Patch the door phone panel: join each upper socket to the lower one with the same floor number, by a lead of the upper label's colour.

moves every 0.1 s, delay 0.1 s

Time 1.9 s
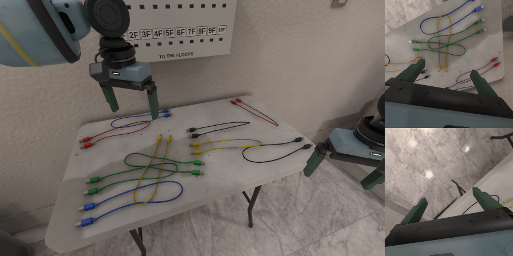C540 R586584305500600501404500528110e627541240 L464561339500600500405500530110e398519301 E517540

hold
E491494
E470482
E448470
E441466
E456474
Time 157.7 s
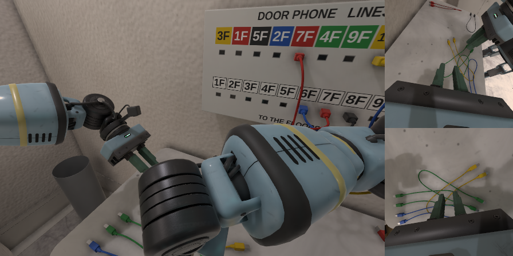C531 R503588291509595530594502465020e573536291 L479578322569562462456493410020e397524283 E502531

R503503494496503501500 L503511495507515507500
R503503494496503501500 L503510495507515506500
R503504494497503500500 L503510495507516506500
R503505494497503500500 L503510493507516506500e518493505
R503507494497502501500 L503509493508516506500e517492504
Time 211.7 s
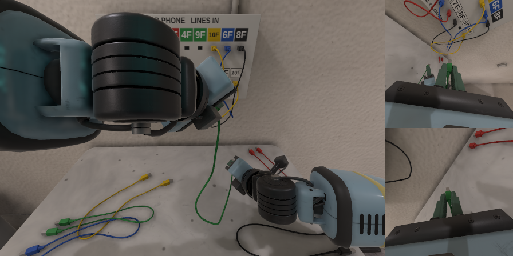C531 R534593349485544589574564481012e613554274 L514534328542546579576435497012e413519290 E502531

B501472518
B501474516
B501477514
B501480513
B501483511
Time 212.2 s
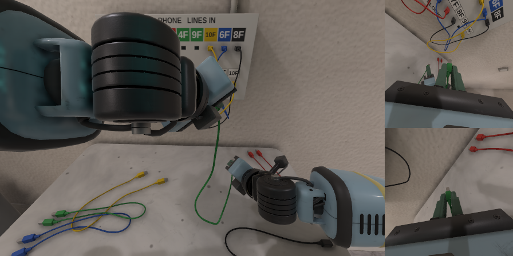C531 R534593349485544589574564481012e613554274 L514534327542546579576436497012e413519289 E502531

B501486509
B500489506
B500493504
B500496503
hold
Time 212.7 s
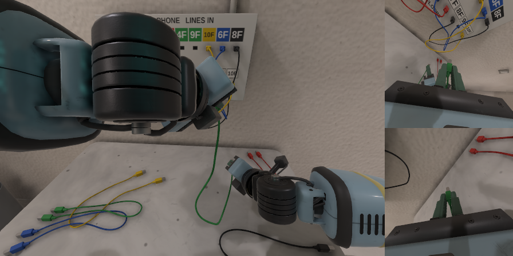C531 R534593349485544589574565481012e614554275 L514534328541546579576436497012e414519289 E502531

hold
hold
R498498502501499504500 L498489506501501496500
R496495505503499509500 L497478512501503492500
R494493508504498513500 L496469517501504488500
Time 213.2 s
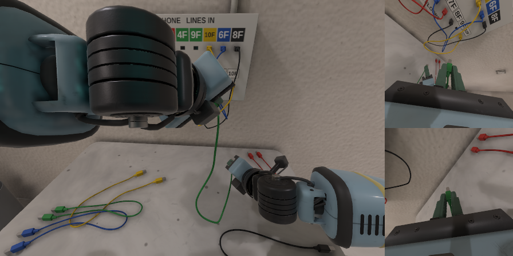C531 R534593349482542589571568482012e614554275 L513531329544544578574432496012e413520289 E502531

R494492510504498516500 L495465520501504486500e484505496
R494491511504498518500 L495464521501504485500
R494491511504498518500 L495465520501503484500
R495492510504498517500 L495469520501502484500
R495492508504498517500 L494470520501501484500
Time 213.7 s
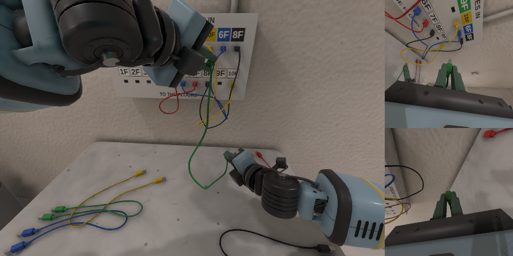C531 R530588355468528591548587490012e616561272 L511512340559529575552415491012e407523288 E502531

R494492505504498518500 L493471518500500483500e496506500
R493491501504498518500 L492472516499499484500
R492490499504499517500 L491473514498498484500
R492489500503499517500e495518496 L490474513498496484500
R492483508503499516500e493512500 L488476512498495485500
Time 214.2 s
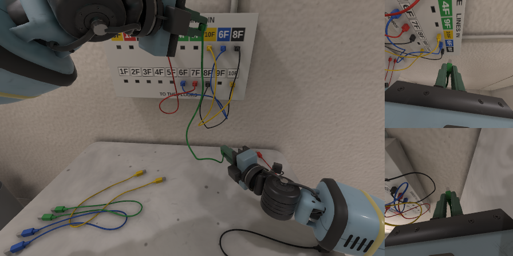C531 R527583356460511591520598497012e616572268 L508498349564513576528404493012e406526288 E502531

R492475516503499514500 L487479512497494486500
R493466520501499508500 L489483519497494487500
R496457520 L493489527497494488500
R498450515500500501500 L499504533e512508506
R499449509e500481507 L504521533500499498500e510512506
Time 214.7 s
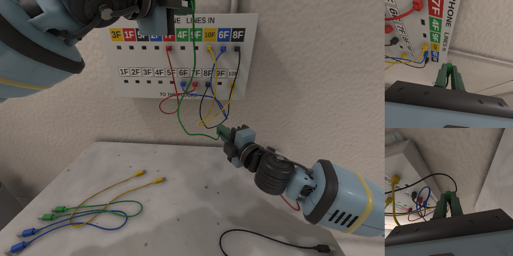C531 R524568364457500590500600500012e612571273 L502488358557501582502400500012e410529290 E502531

R499448507e500461510 L504534525e504521505
R499450507e501451509 L504542515e500527504
R501456508 L502536510e498523502
R500468508 L501529509e500518502
R500479507 L501519509e502512502
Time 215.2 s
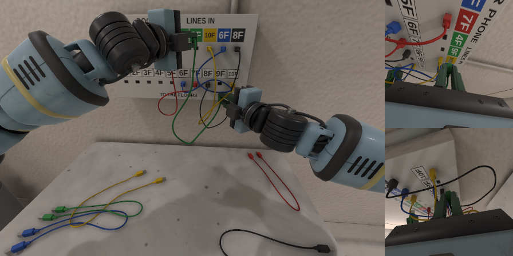C531 R523540369457500590500600500012e611551277 L504506371557500582500400500012e412539293 E502531

R501487506 L501512507e502508501
R501493503 L501504503e501503500
L500500500500499500500e500498500
L500500500e500499500
hold
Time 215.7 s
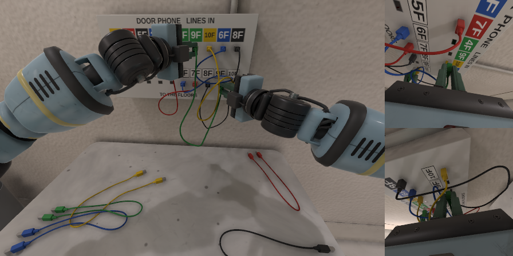C531 R523535371457500590500600500012e610546278 L504510373556500583500400500012e412543293 E502531

hold
hold
hold
hold
hold
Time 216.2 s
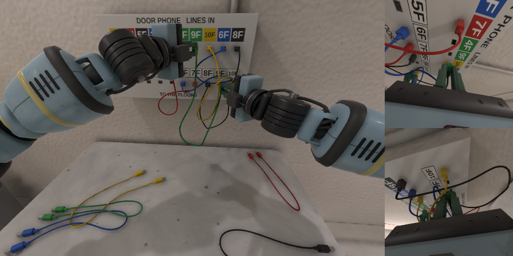C531 R523535371457500590500600500012e610546278 L504510373556500583500400500012e412543293 E502531

hold
R500501505501500500500 L500501505500501500500
R500501511 L500501511499501501500
R500501512 L500501512499501501500
R500500510 L500500509
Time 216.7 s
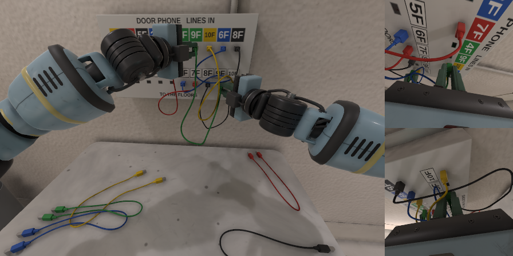C531 R523535374457499590500600501012e609547279 L504511376557501582501400501012e413542293 E502531

R500500507 L501500507
R501500506 L501500506
R501500506 L501500506
R500500505 L500500505
R500500503 L500500503
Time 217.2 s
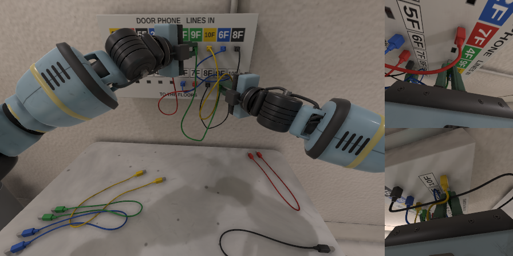C531 R524535378457499590500600501012e607547280 L505511380557502582501400501012e415541294 E502531

R500500503
hold
hold
R500500503 L501500509
R500500505 L501500516
R500500507 L501500515e507494501
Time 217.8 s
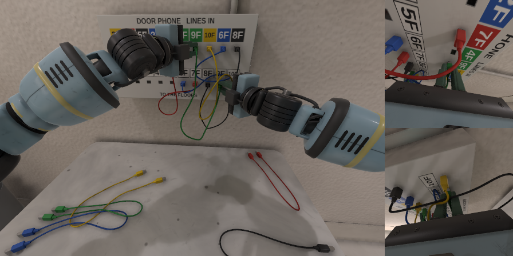C531 R524535378457499590500600501012e607547281 L505511382558502582501400501012e416541294 E502531

R500500508 L501500514e507496501
R500500511 L500500514e506497501
R501500514501499500500
R501500515 L500500509
R501500517 L500500505
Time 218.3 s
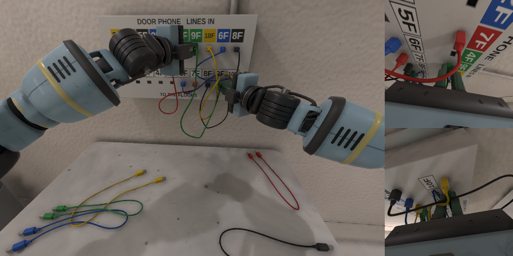C531 R524535381456500590500600500012e606546282 L505511383558502581502400501012e417539295 E502531

R501500514 L500500504
hold
R502500509 L500500505
R501500505
hold
